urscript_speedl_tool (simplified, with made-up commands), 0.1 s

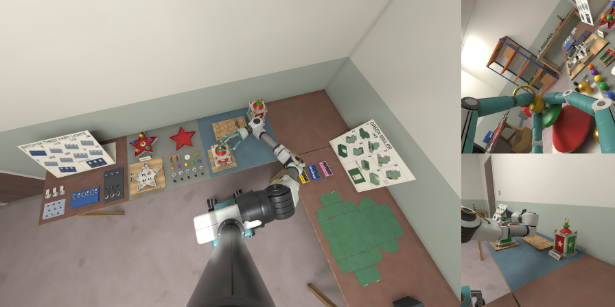R -68 918 399, -84 6 -54, 1 100 10, 18, tips 0 -15 199, 13 8 199, -14 7 199. Base. Camera 1142, 0 93 36, 100 0 0

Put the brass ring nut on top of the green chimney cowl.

speedl(in_tool([0.000, 0.000, 0.000, 0.00, 0.00, 0.00]), a=5)
rq_move(249)
set_thumb([0.000, -0.050, 0.010])
set_index([0.030, 0.030, 0.010])
set_middle([-0.050, 0.010, 0.010])
set_base([0.000, 0.000, 0.00])
